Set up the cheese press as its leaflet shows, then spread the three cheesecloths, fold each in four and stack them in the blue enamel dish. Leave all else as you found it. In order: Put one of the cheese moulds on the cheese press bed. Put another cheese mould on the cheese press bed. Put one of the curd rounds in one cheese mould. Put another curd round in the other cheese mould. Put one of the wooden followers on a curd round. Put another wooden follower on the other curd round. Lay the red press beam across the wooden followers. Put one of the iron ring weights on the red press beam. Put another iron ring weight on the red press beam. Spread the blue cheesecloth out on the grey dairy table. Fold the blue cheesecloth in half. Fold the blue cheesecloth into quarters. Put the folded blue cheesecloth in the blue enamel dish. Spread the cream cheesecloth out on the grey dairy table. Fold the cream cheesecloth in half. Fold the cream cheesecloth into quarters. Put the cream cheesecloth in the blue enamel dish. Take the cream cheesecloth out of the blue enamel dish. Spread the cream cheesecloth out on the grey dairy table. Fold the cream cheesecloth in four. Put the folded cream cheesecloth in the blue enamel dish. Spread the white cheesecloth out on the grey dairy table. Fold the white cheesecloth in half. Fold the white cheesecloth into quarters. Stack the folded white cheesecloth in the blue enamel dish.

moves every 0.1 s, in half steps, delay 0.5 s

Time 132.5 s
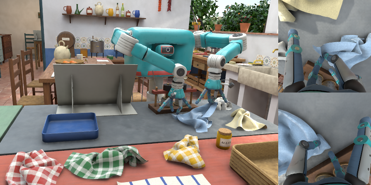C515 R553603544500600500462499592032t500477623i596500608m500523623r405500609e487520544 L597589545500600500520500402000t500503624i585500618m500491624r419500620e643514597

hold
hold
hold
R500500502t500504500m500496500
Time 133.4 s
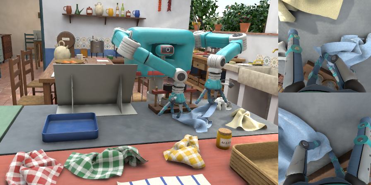C515 R554608545500600500463500593030t500478623i596500608m500522623r405500609e488524545 L597589545500600500520500402000t500503624i585500618m500491624r419500620e643514597

Rt500505500m500494500
Rt500505500m500494500
Rt500505500m500494500
Rt500505500m500494499
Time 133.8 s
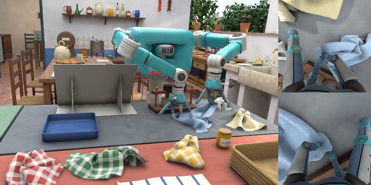C515 R554608545500600500463500593018t500484623i596500608m500516624r405500609e489524545 L597589545500600500520500402000t500503624i585500618m500491624r418500620e643514597

Rt500505500m500493499
Rt500505500m500493501
Rt500506499m500492501
Rt500501499m500490500
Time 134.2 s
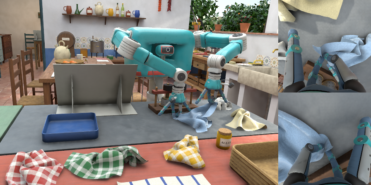C515 R554608545500600500463500593006t500490623i596500608m500510624r405500609e489524545 L597589545500600500520500402000t500503624i585500618m500491624r418500620e643514597

Rt500514491i498500502m500479487r501500500
Rt500526481i495500504m500464470r502500502
Rt500534472m500456453r505500504
Ri495500504r505500504
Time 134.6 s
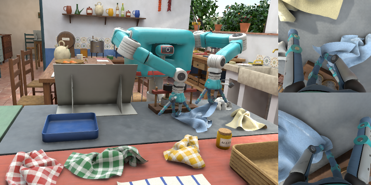C515 R554608545500600501463499593000t500493625i596500608m500506626r405500609e488523545 L597588545500600500520500402000t500503624i585500618m500491624r418500620e643514597

Ri495500504m500455454r506500504
Rt500532473i495500504r505500504
Ri494500504r505500503
Ri494500504r505500503
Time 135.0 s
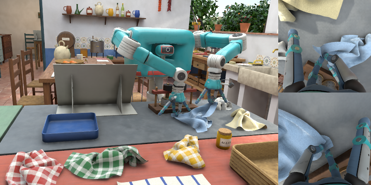C515 R554608545500600501463499593000t500493624i592500612m500505626r408500612e488523545 L597588545500600500520500402000t500503624i585500618m500491624r418500619e643514597

Ri494500504r503500502
Ri494500503r504500502
hold
R499500498
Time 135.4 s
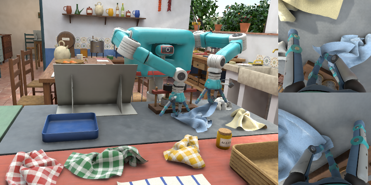C515 R554608545500600501463499593000t500493624i587500616m500505626r414500617e488523545 L597588545500600500520500402000t500503624i585500618m500491624r418500619e643514597

R497492497i496500502r503500501
R497480497i496500502r503500502
R496468499r504500502e493474496
R498462500
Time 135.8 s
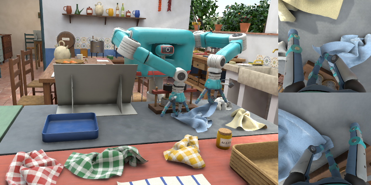C515 R554608545500600501463499593000t500493624i580500620m500505626r419500620e488523545 L597588545500600500520500402000t500503624i585500618m500491624r418500619e643514597

R496464499r501500500
R497466497r501500500
R496468499
R498472500
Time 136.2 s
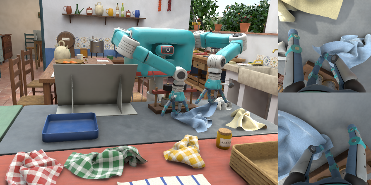C515 R553604544500600501463499593000t500493624i576500622m500505626r422500621e487520544 L597589545500600500520500402000t500503624i585500618m500491624r418500619e643514597

R498480500
R500488502
R500494502
hold
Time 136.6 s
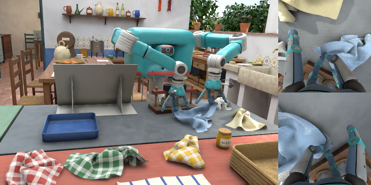C515 R553597544500600501463499593000t500493624i576500622m500505626r424500622e486516543 L597589545500600500520500402000t500503624i585500618m500491624r417500619e643514597

hold
R497486495 L498486500500496500500
R497470489498498500500 L499472498500492500500
R496454483498496500500 L499456494498488500500
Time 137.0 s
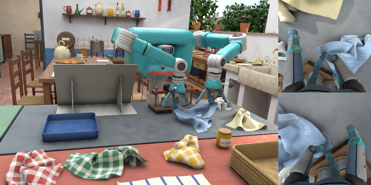C515 R553595544500600501463499593000t500493624i576500622m500505626r425500622e485514543 L597589545500600500520500402000t500503624i585500618m500491624r417500619e643514597

R495444480500494500500 L498448493500486500500
R495440478500494500500 L498444491500486500500
R496440476500494500500 L498444491500486500500
R495440478500494500500 L498444493500486498500
R493440478500494500500 L496444493500486498500
